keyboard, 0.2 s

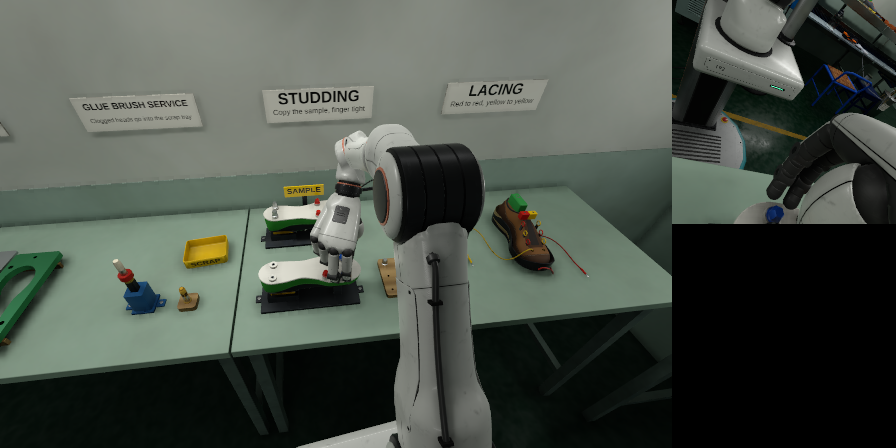R 24 618 519, 0 100 0, -32 0 -95, 24, tips 21 44 177, 34 88 178, 9 90 178, -14 57 87, -31 56 78. Base. Camera 761, 0 67 75, 100 0 0

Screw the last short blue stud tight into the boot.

> r1 q6 x2 middle 0 -2 0 ring 0 0 3 little -1 0 4
